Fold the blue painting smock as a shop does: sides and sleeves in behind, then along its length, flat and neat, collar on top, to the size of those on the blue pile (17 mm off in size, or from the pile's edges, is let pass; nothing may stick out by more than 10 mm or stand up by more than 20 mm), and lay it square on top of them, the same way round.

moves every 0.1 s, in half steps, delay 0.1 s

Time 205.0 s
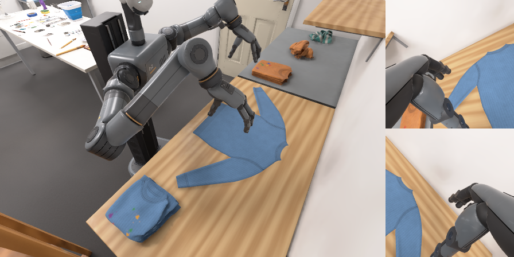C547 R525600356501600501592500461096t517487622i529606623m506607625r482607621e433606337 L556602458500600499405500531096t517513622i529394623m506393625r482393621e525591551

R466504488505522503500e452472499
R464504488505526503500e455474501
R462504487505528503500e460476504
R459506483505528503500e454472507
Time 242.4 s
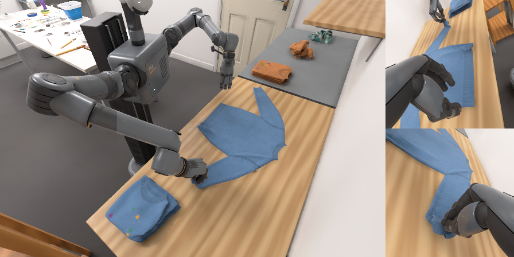C547 R501665343500600500590500543000t513543623i523545623m506554626r487548621e407572349 L539649473500600500511500599034t517478623i526428624m506428624r485428621e501595575

R536464520500490498500
R538462522500490498500
R538462522500490500500
R541460523500490500500
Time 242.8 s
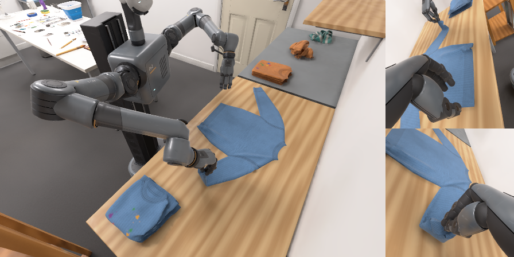C547 R509656348500600500587500550000t513543623i523545623m506554626r487548621e408576346 L539649473500600500511500599034t517478623i526428624m506428624r485428621e501595575

R542458523500490500500
R543458525500488500500
R547456524500486500500
R551452523500484498500e539576472
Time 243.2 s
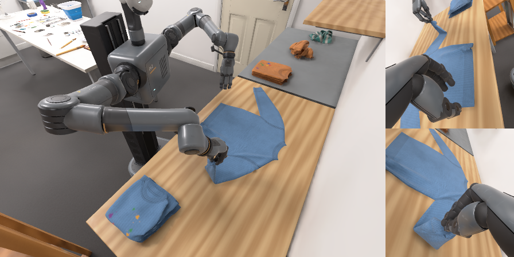C547 R517648353500600500582500557000t513543623i523545623m506554626r487548621e411583342 L539649473500600500511500599034t517478623i526428624m506428624r485428621e501595575

R555448524501484498500e552580475
R557446521500484500500e568568482
R557444523500484500500e580548491
R556448528500484500500e582534499 Le501502498
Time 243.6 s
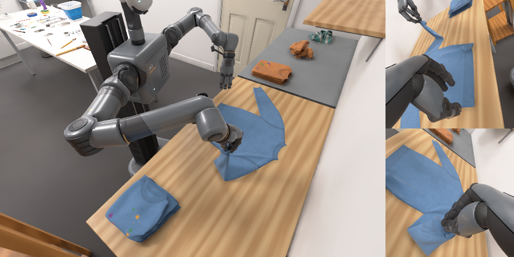C547 R531635358500600500574500567000t513543623i523545623m506554626r487548621e427601337 L539649473500600500511500599034t517478623i526428624m506428624r485428621e501595575

R552452529500482500500e581526501
R547460532500482498500
R536476537500482498500
R524486541500482500500
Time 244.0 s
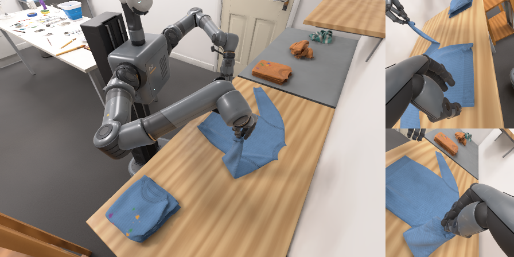C547 R541626366500600500564500577000t513543623i523545623m506554626r487548621e443605338 L539649473500600500511500599034t517478623i526428624m506428624r485428621e501595575

R515502546500482500500
R508518551500480500500
R503530557500480498500
R498540560501480498500
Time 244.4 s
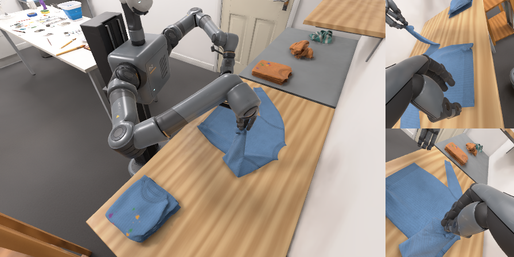C547 R543630377500600500552500586000t513543623i523545623m506554626r487548621e450609340 L539649473500600500511500599034t517478623i526428624m506428624r485428621e501595575

R494548561502480500500
R492550562500480500500
R492552562500480500500
R494552561500480500500
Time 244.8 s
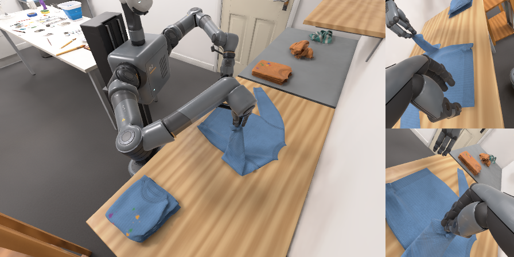C547 R542639389500600500540500592000t513543623i523545623m506554626r487548621e452613341 L539649473500600500511500599034t517478623i526428624m506428624r485428621e501595575

R494548559502480500500e517522510
R493544555500482500500e517518510
R494540553500484500500e519518512
R496538552500486500500
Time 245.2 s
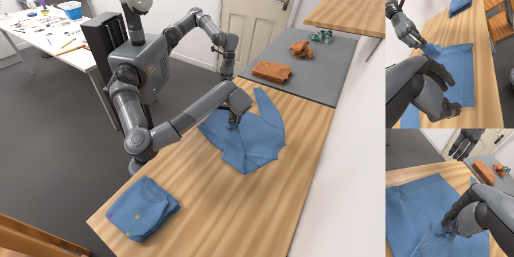C547 R541650402500600500526500597000t513543623i523545623m506554626r487548621e457618344 L539649473500600500511500599034t517478623i526428624m506428624r485428621e501595575

R496536550500486500500
R495536548502488500500
R495536547502488500500
R494536545500488500500
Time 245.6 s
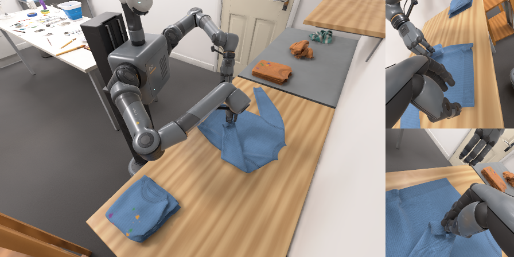C547 R540658413500600500516500599000t513543623i523545623m506555626r487548621e461623347 L539649473500600500511500599034t517478623i526428624m506428624r485428621e501595575

R496534542500488500500
R496532542500488500500
R495530540500490500500
R494528536500490500500
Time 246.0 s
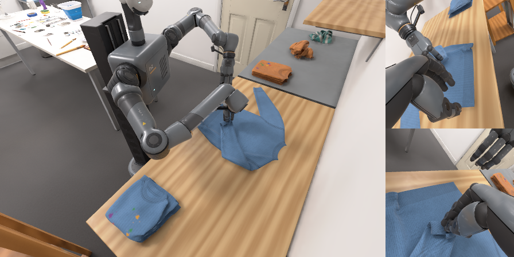C547 R539667423500600500506500600000t513543623i523545623m506555626r487548621e466628352 L539649473500600500511500599034t517478623i526428624m506428624r485428621e501595575

R494528534500490500500
R496526534501492498500
R497526530502492500500
R496522526500492500500
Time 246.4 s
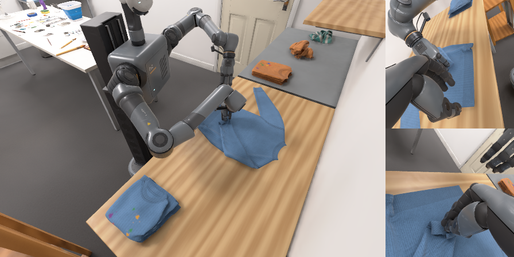C547 R538673431500600500499500600000t513543623i523545623m506555626r487548621e469632356 L539649473500600500511500599034t517478623i526428624m506428624r485428621e501595575

R497512515
hold
hold
hold
hold
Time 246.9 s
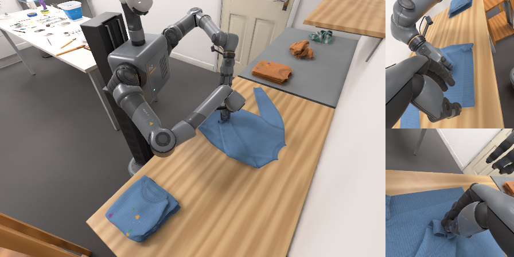C547 R537675432500600500497500600000t513543623i523545623m506555626r487548621e470633357 L539649473500600500511500599034t517478623i526428624m506428624r485428621e501595575

Rt508533482i499485492m500486493r500501500 Lt500496500i500504500m500504500r500505500
Rt505514493i500500499m500497496r499509501
Rt504490500i502517502m500510499r499516501 Lt500496500i500504500m500504500r500505500
Rt503482501i502521501m500512499r498519501 Lt500497500i500504500m500504500
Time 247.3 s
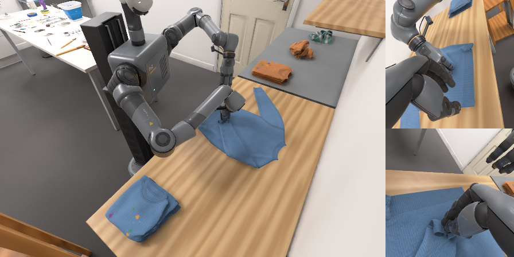C547 R537674432500600500497500600000t514543622i524550624m506558625r487556621e470633357 L539649473500600500511500599026t517474623i525432624m506432624r486433621e501595575

Rt504480501m500513499r499512499 Lt500492498i500504499m500502499
Rt501488500i501510500m500506499 Lt499500500i500501500m500501500
Rt500497500m500502500 Lt500495499i500503500m500501500
Rr500501500 Lt502484496i499509498m500505499
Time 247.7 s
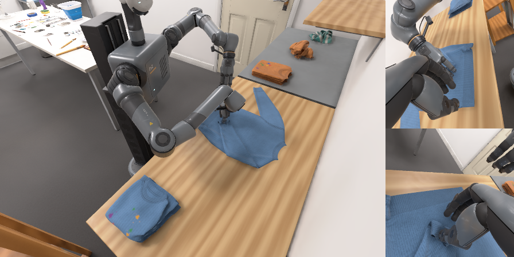C547 R537674432500600500497500600027t517525623i525567624m506569624r486568621e470633357 L539649473500600500511500599020t517471623i525435624m506434624r486434621e501595575

Lt500498500i500501500m500501500
Lt500506502i500497501m500499501
Lt499511503
hold
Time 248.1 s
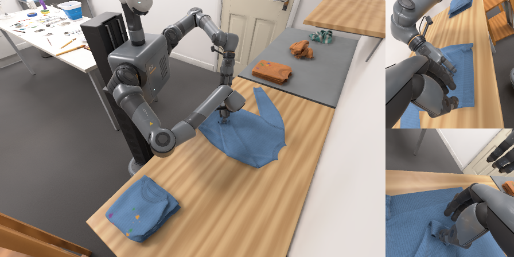C547 R537674432500600500497500600027t517525624i525568624m506569625r486568621e470633357 L539649473500600500511500599016t517468623i525436624m506435624r486434621e501595575

Li500499500
hold
R499492502
R499480504500502500500
R500470502
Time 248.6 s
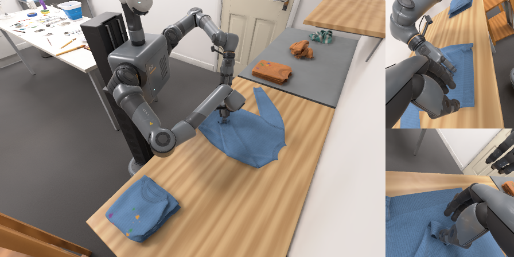C547 R537673433500600500497500600027t517525624i525568624m506569625r486568621e470632357 L539649473500600500511500599021t517472624i525435625m506435625r486434621e501595575

R500466502500504500500
R500468502500506500500
R500472498500508500500
R500474492500510500500
